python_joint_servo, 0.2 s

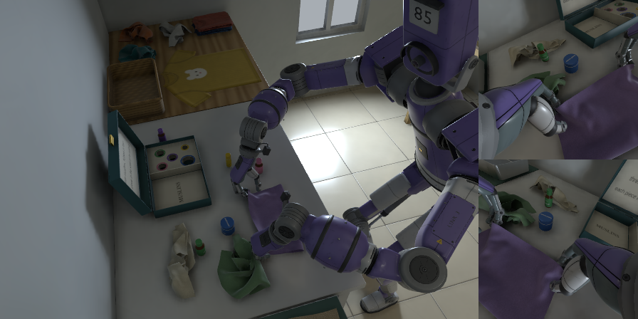R joints 93 40 -71 91 67 -69 47, 550 -105 28, -36 21 -91, 93 13 -34, 21, tips 15 29 125, 21 65 125, 4 65 125, -13 65 122. L joints 87 37 -61 90 63 -75 44, 555 104 29, -36 -21 -91, -93 13 34, 21, tips 15 -29 124, 21 -65 125, 4 -65 126, -13 -66 121. Torso joints 371. Base. Camera 745 625 971, -14 -68 -72, -97 26 -5
right.servo_j([1.630, 0.690, -1.244, 1.591, 1.171, -1.213, 0.829])
right.gripper.move(0.021)
right.move_thumb(0.015, 0.029, 0.125)
right.move_index(0.021, 0.065, 0.125)
right.move_middle(0.004, 0.065, 0.125)
right.move_ring(-0.013, 0.065, 0.122)
left.servo_j([1.522, 0.638, -1.065, 1.566, 1.093, -1.310, 0.772])
left.gripper.move(0.021)
left.move_thumb(0.015, -0.029, 0.124)
left.move_index(0.021, -0.065, 0.125)
left.move_middle(0.004, -0.065, 0.126)
left.move_ring(-0.013, -0.066, 0.121)
torso.move(0.371)
base.move(0.000, 0.000, 0.000)

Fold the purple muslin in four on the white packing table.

right.servo_j([1.658, 0.691, -1.229, 1.588, 1.195, -1.243, 0.819])
right.move_ring(-0.012, 0.065, 0.122)
left.servo_j([1.567, 0.644, -1.077, 1.562, 1.126, -1.326, 0.772])
left.move_thumb(0.015, -0.028, 0.124)
left.move_index(0.020, -0.065, 0.125)
left.move_middle(0.004, -0.066, 0.125)
